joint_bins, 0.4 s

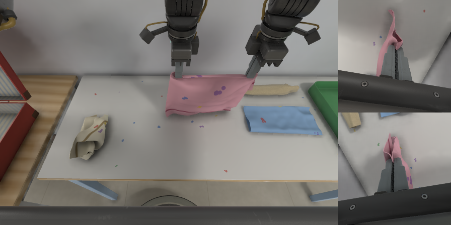R joints 128 31 -121 110 -70 25 75, 507 -249 227, 3 0 -100, -100 0 -3, 2. L joints 121 -6 -110 85 -70 31 91, 508 -29 227, 3 0 -100, 100 -1 3, 2. Torso joints 642. Base. Head 0 55. Camera 123 0 567, 57 0 -82, 0 -100 0

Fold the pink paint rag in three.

123 134 130 148 131 123 142 7 122 132 133 148 132 121 146 7 129 128 128 128 128 128
